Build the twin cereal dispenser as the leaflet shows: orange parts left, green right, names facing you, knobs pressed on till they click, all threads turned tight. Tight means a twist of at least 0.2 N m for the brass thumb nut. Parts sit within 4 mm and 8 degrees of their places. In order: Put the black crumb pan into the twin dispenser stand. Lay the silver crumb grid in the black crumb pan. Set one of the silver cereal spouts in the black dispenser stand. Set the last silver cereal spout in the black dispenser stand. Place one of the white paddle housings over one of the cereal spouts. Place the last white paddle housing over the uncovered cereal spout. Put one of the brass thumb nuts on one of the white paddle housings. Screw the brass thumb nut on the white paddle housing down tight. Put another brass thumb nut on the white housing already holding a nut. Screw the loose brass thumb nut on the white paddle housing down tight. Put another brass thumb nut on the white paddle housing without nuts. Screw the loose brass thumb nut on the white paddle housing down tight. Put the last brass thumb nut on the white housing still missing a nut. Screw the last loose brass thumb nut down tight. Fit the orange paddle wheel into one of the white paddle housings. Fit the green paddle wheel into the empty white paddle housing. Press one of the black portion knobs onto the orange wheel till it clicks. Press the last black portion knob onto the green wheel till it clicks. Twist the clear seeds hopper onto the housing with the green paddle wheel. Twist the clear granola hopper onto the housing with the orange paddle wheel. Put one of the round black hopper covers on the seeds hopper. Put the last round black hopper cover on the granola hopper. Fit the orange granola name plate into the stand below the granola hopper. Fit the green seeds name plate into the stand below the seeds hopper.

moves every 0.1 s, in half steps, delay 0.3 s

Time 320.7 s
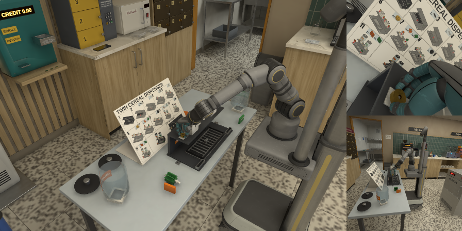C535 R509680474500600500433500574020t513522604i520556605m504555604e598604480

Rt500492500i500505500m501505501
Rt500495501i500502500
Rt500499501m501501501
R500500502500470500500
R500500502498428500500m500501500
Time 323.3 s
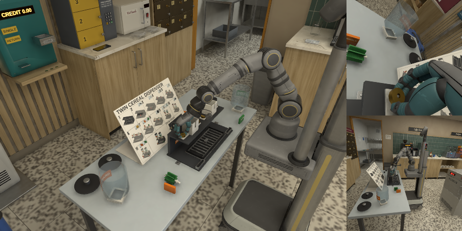C535 R509680475501600500402501481014t510526604i521553605m509552605e602599500

R500498500504624502500t508517494i497489496m498489496
R500498500504612502500t508513496i498491497m499492497
R500498500502572502500t507511497i499493498m500494498
R502498500502534502500
Rt508513496
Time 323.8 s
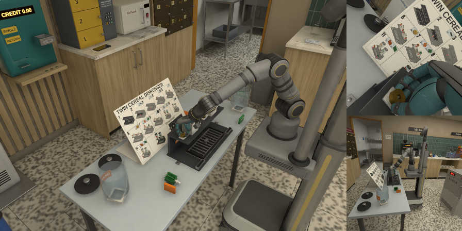C535 R509680474501600499423501564016t510524604i520552605m505552605e600602482

Rt509516496i498492498m499492497
Rt509518495i498491497m499491496
Rt506512497i498493498m500493497
Rt501502499i500498499m500499499
Rt500499500i500501500m501501500
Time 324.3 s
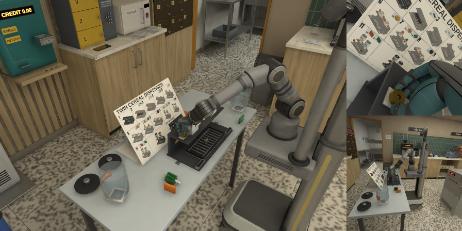C535 R509680474500600500433500574017t510523604i521553606m505553606e598603480

Rt500498500i500502500m500502500
Rt501498500i500502500m500502500
Rt501497500i500502500m500502500
Rt502493500i500507500m500508500
Rt502494500i499508499m500508499
Rt502497500
Ri499502500m500502500
R500498502498488500500
